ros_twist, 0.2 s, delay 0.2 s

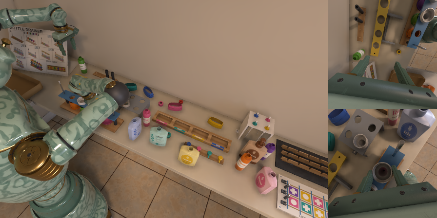R 427 -3 125, 35 -20 -91, -50 -87 0, 52. L 500 379 283, 0 0 -100, -97 -26 0, 70. Base. Camera 80 -655 902, 55 39 -74, 65 -76 8

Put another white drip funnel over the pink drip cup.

right_twist: {linear: {x: 0.003, y: 0.000, z: -0.001}, angular: {x: 0.00, y: 0.00, z: 0.00}}
right_gripper: {position: 0.046}
left_twist: {linear: {x: 0.000, y: 0.000, z: 0.000}, angular: {x: 0.00, y: 0.00, z: 0.00}}
left_gripper: {position: 0.070}
cmd_vel: {linear: {x: 0.000, y: 0.000}, angular: {z: 0.00}}
